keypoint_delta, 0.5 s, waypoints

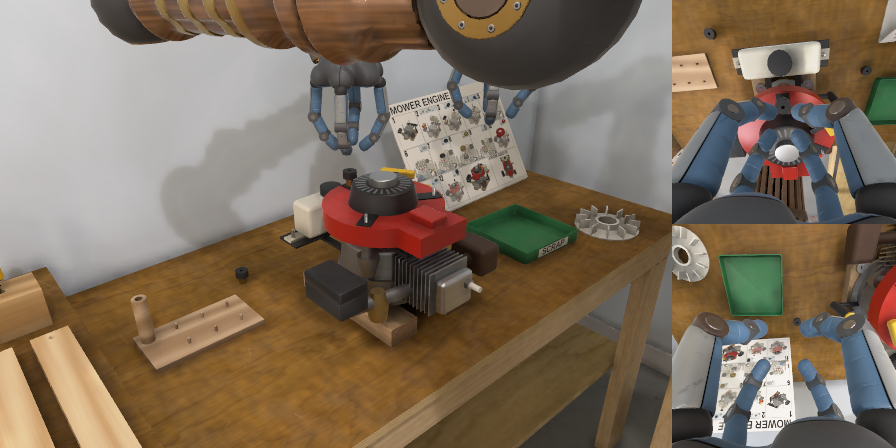R 300 321 1132, 0 100 0, -98 0 20, 65, tips 0 -42 178, 42 0 179, 0 42 179, -42 0 179. L 12 337 1013, 0 100 0, 21 0 98, 34, tips 0 27 179, 27 0 179, 0 -27 179, -27 0 179. Base. Camera 1373, -2 45 89, 100 4 0

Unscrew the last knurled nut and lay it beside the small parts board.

R500500500496500502504500500t500500500i500500500m500499500r500500500 L500541499501500504497500496i500500500m500500500r500500500 B500500500
